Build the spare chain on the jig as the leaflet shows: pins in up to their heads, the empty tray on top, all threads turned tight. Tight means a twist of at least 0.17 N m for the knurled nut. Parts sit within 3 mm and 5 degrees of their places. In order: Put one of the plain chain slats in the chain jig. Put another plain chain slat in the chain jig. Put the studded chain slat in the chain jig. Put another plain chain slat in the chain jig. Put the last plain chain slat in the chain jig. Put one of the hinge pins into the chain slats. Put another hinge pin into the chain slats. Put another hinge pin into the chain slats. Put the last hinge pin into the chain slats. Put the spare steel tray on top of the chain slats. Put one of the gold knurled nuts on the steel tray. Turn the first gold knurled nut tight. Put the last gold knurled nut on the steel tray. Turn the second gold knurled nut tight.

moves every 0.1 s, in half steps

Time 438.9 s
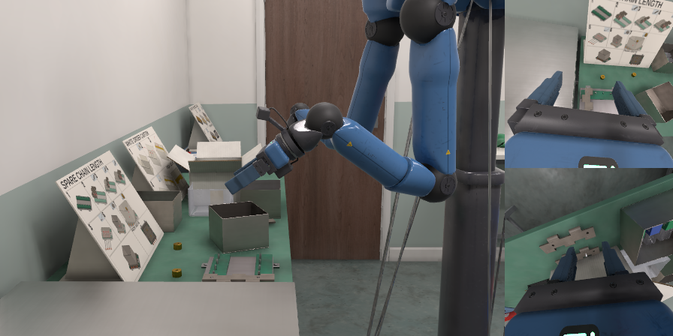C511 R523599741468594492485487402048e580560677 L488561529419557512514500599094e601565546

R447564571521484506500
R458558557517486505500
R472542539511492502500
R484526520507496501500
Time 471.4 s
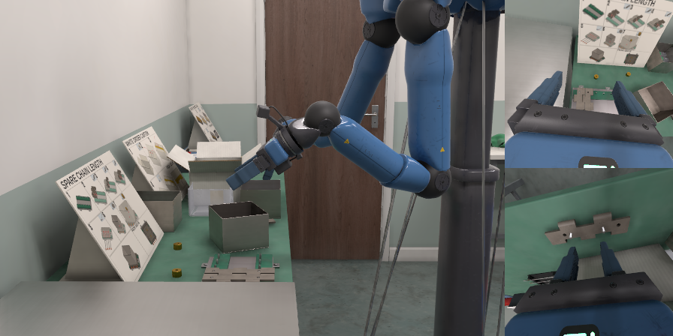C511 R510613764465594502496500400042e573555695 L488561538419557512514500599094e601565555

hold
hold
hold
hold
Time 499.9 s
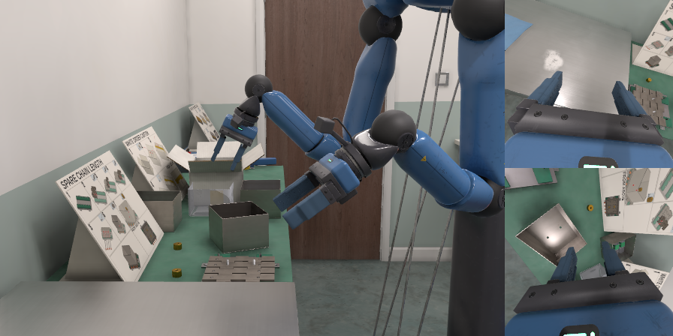C511 R476567618456589507410456501048e565563617 L510561473419557491488500599094e615565519

B501444500
B501442500
B501441499
B501440499
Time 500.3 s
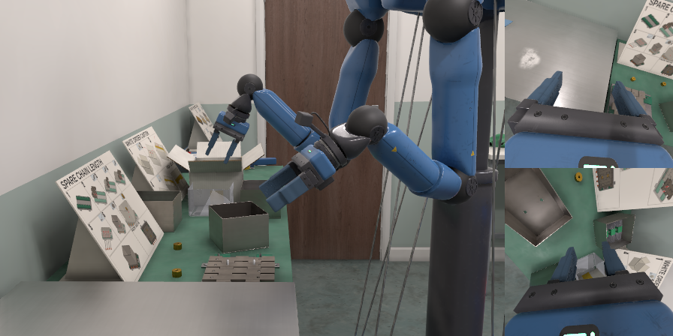C511 R470567643456589507410456501048e559563643 L504561498419557491489500599094e609565544

B502439500
B502438500
B501439499
B501439499
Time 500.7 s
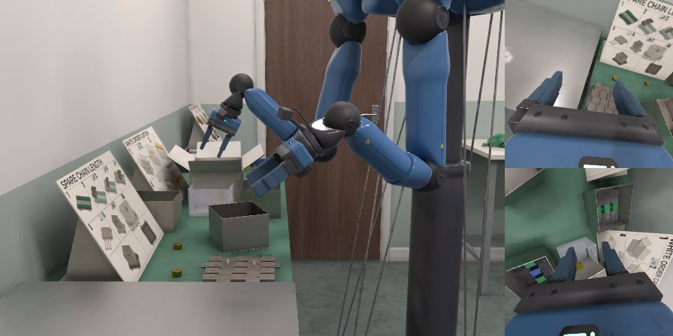C511 R463567671456589507410456501048e552563669 L497561525419558491489500599094e602565571

B501439500
B501440500
B501442499
B501443499
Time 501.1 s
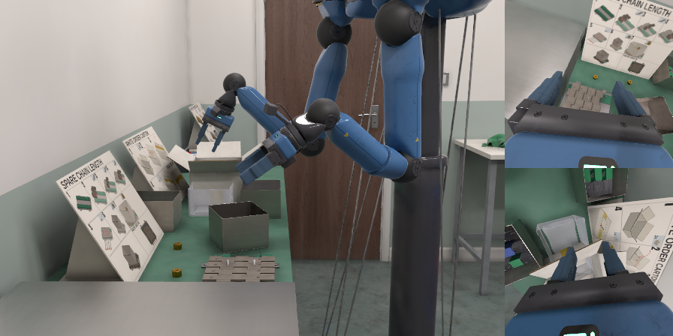C511 R457567697456589507410456501048e546563696 L490561552419557491489500599094e596565597

B501445500
B502447500
B501450499
B501453499
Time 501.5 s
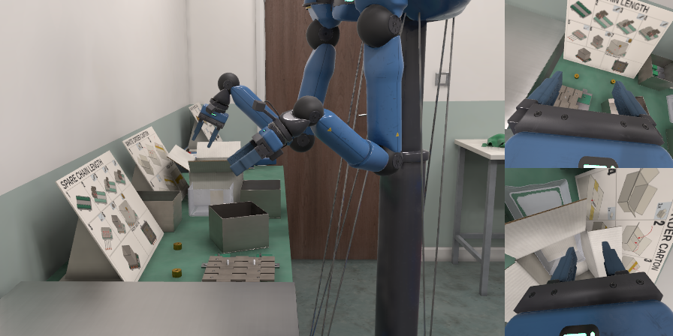C511 R451567721456589507410456501048e540563719 L484561575419557491489500599094e590565620

B501455500
B501458500
B501462500
B501466500
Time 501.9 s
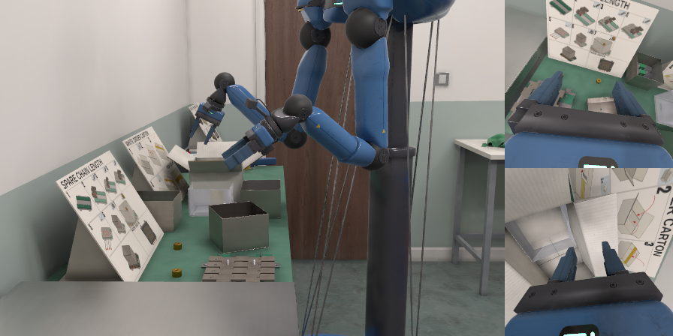C511 R447567737456589508410456501048e535563737 L480561592419557491489500599094e585565639

B500470500
B500474499
B501478499
B501482500
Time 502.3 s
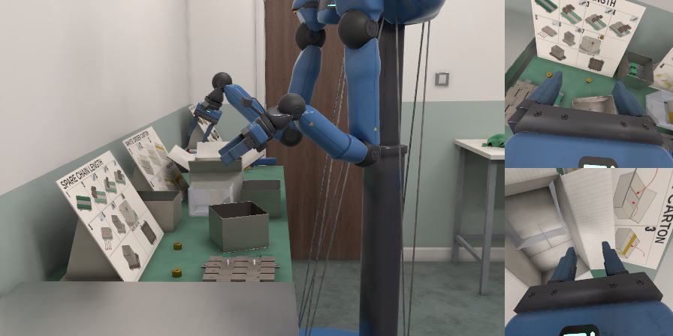C511 R444567751456589508410456501048e533563749 L477561606419557491489500599094e582565650

B500487500
B500491500
B500495500
hold
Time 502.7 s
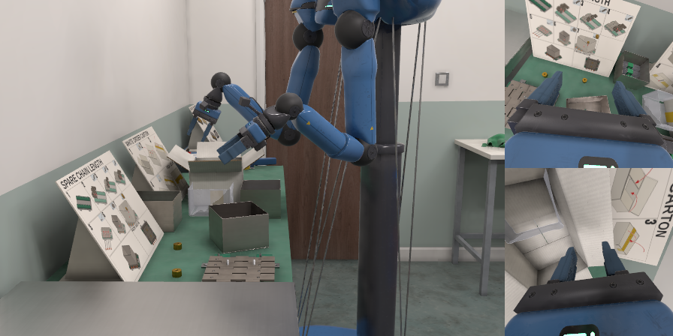C511 R442567755456589508410456501048e532563753 L476561610419558491489500599094e581565655

hold
hold
hold
hold
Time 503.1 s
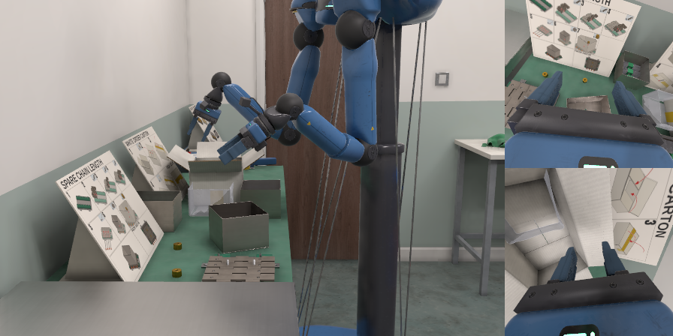C511 R443567755456589508410456501048e532563753 L476561609419557491489500599094e581565655

R500500503
R500494511497504503500
R502488524493512504500
R504478545488520507500
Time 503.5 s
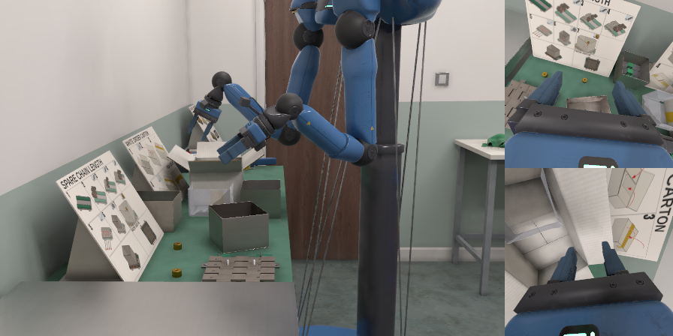C511 R443566758455589507411454506048e532563754 L476561610419557491489500599094e581565655

R505468568483528512500
R506466588478536515500
R506466599474542516500
R508474603472542518500
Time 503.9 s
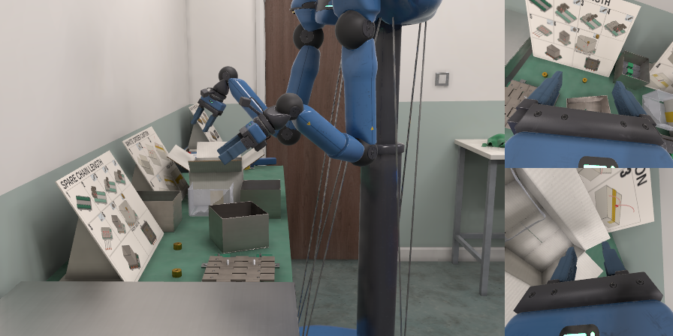C511 R444558776447585506422449537048e532563759 L476561610419557491489500599094e581565655

R508484606472540518500
R509492607471540517500
R509496607469540515500
R508502606468540517500
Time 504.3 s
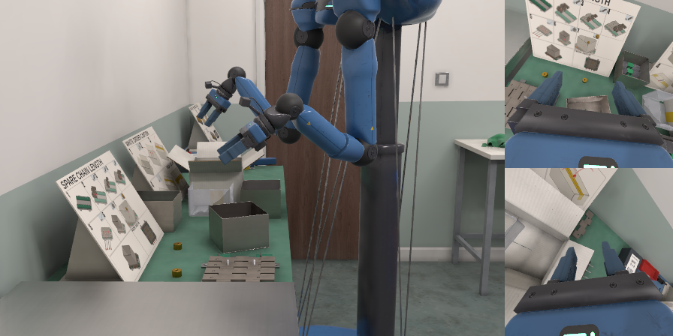C511 R446556800438578504446453570048e533563765 L476561610419557491489500599094e581565655

R506512602468538517500
R507530595467536515500
R506546585465536517500
R505564576465536517500
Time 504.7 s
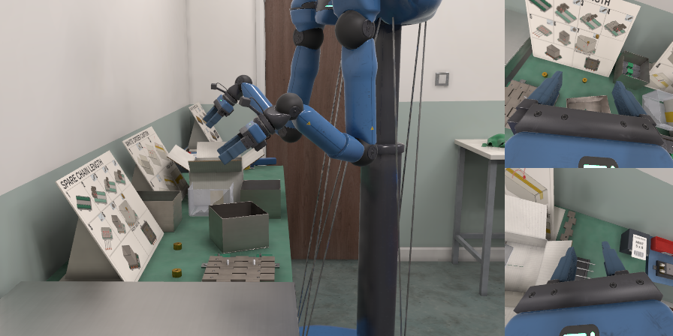C511 R448562821429571503475470592048e536563770 L476561610419557491489500599094e581565655

R505574571464534515500
R505572562467530515500
R503562552472524512500
R503546535479516508500
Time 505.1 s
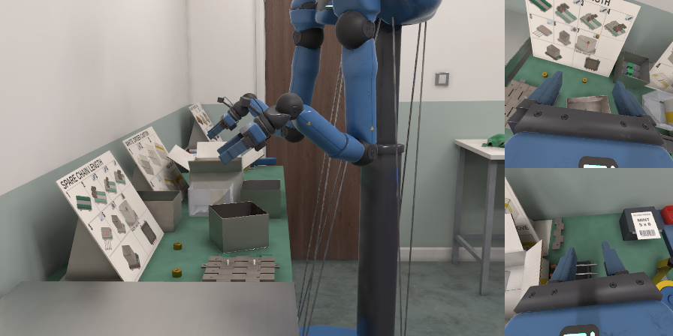C511 R449578836422563503499494600048e538563771 L476561610419557491489500599094e581565655

R501528520487510505500
R500512508496506502500
hold
hold
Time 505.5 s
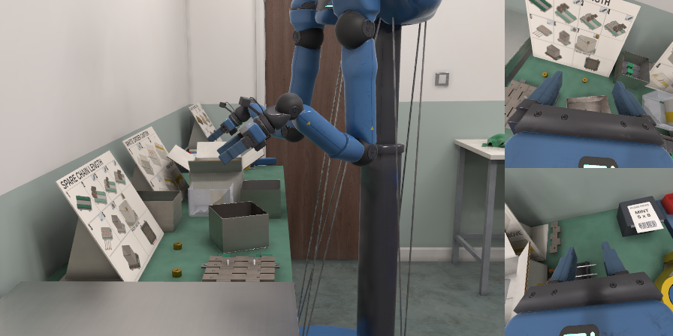C511 R449581839421561503504500600048e538563772 L476561610419557491489500599094e581565655

R501500499
hold
hold
B499499501
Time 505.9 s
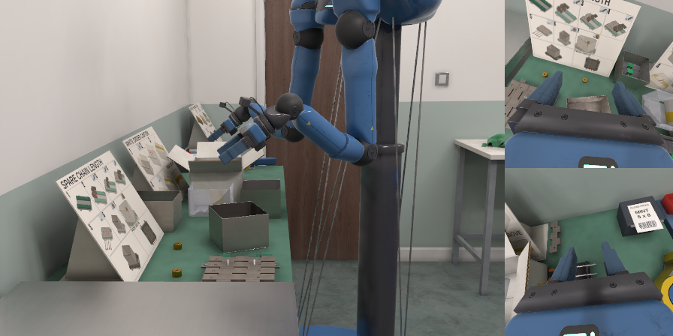C511 R449581839421562503504500600048e538563772 L476561610419557491489500599094e581565655

B498494503
B496488506
B493482509
B491476512
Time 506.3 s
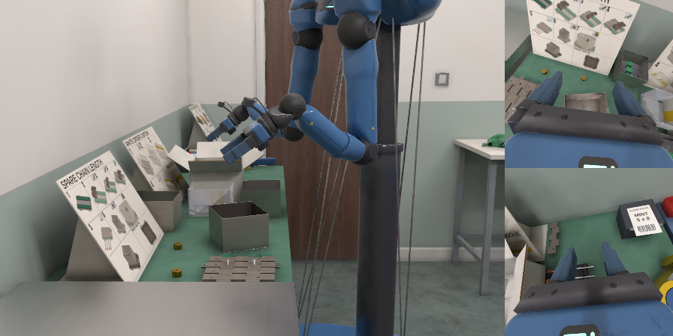C511 R447581840421562502502500600048e538563776 L478561612419558490487499599094e583565660

B490471515
B488467517
B486463519
B486460521
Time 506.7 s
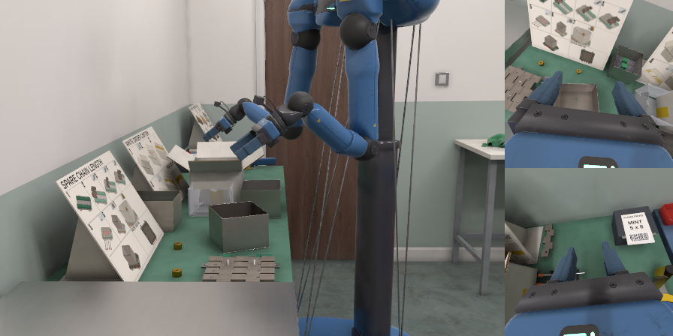C511 R442581850421562498497500600048e536563789 L485561623419557486482500598094e587565675

B486458522
B485457522
B484457522
B485457523
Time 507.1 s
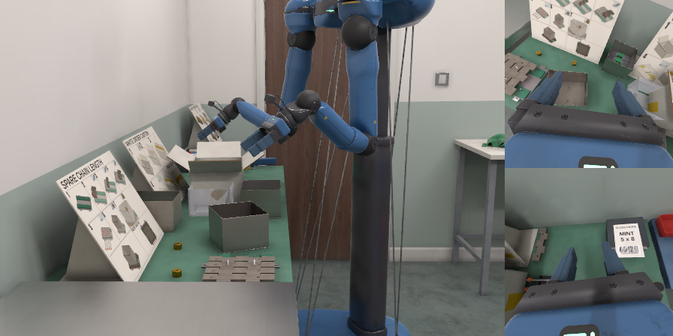C511 R435581860422562492490500599048e533563806 L493561637421557480476500597094e592565696

B486459522
B486462520
B487465518
B489469516
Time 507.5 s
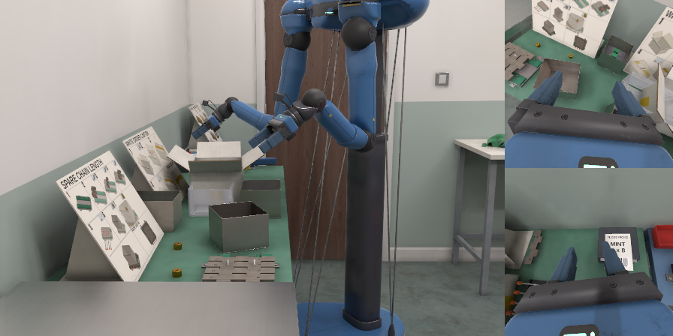C511 R427581870422562487483500599048e529563821 L501561651422557475469500595094e594565715

B491474513
B492480511
B494485508
B497491504
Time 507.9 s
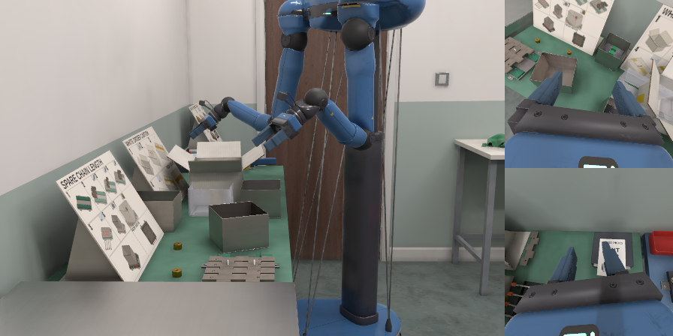C511 R423582874423562484480500598048e526563829 L503560658423557472466500594094e595565726

hold
hold
R498500490508494500500
R498504484517484499500
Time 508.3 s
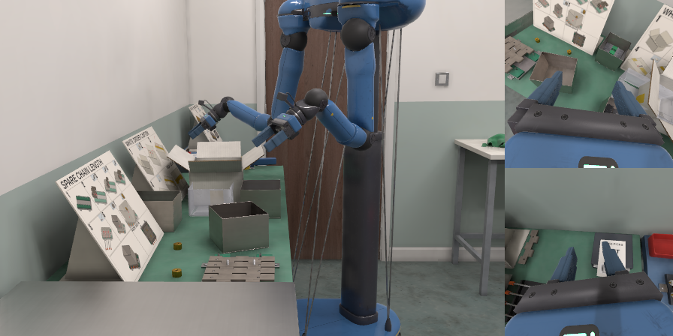C511 R423582872423562484476496597048e526563830 L503561657423558472466500594094e595565726

R494510475530472498500
R492514465542460499500
R489516454552446500500
R488518445558438499500
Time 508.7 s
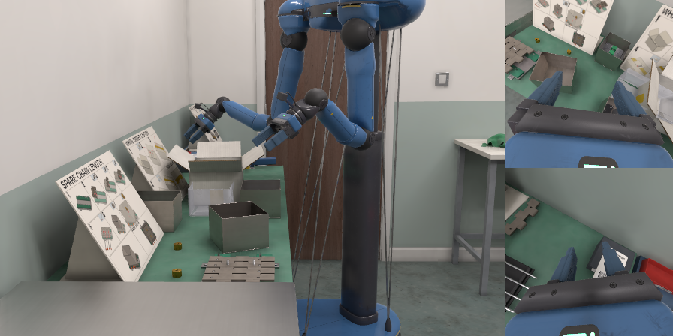C511 R421585865429568482450470581048e525563829 L503561658423557472466500594094e595565726

R487520441558434499500
R488520442557432501500
R488518445554428501500
R488518445551428501500
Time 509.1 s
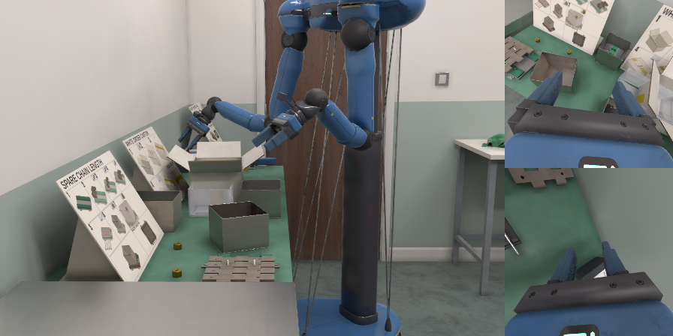C511 R418589851441578479419443517048e522562827 L503561657423557472466500594094e595565726

R487520444548426504500
R487520444545424504500
R488518445543422504500
R488516442541420506500
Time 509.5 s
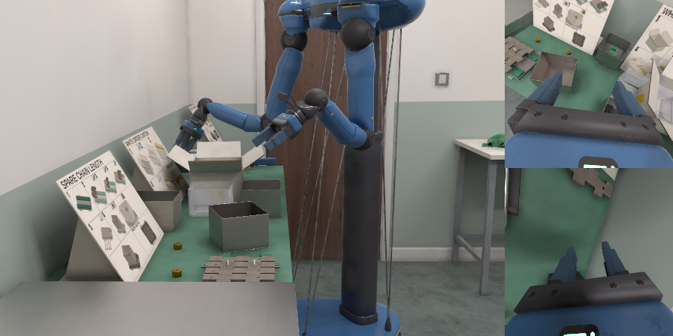C511 R415594838452584475432446451048e517561826 L503561658423557472466500594094e595565726

R488518442538420506500
R488518445536420506500
R488518445533418506500
R490518444529416508500
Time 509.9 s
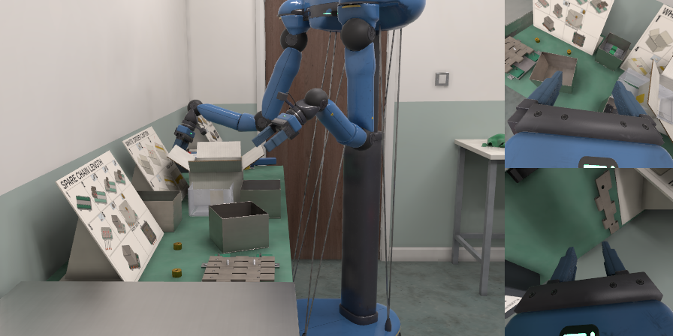C511 R412598826465589472481464409048e510559824 L503561658423557472466500594094e595565726

R488518445526416510500
R488516445523416511500
R490516444522414509500
R490516444517414511500
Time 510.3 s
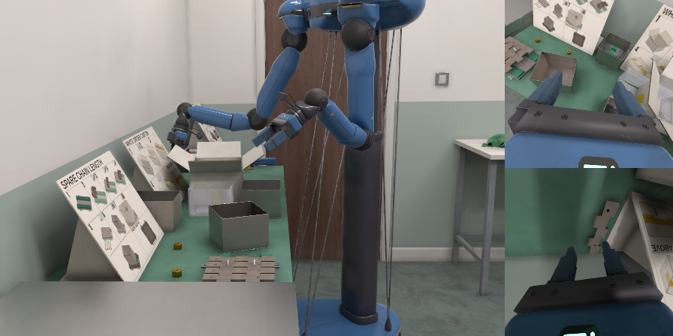C511 R409602813478592469545481413048e502556821 L503561658423557472466500594094e595565726

R487516444513414512500
R487516444512412514500
R490518444509412514500
R490518447506416514500
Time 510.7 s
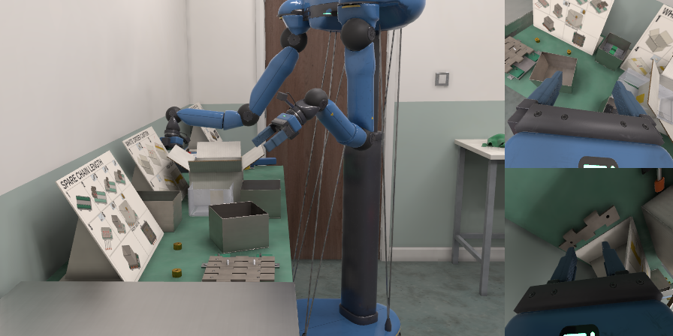C511 R407606802490593466587492452048e493551818 L503561658423557472466500594094e595565726

R490520455503428511500
R493520466502444510500
R496518477499464507500
R500514489499482504500
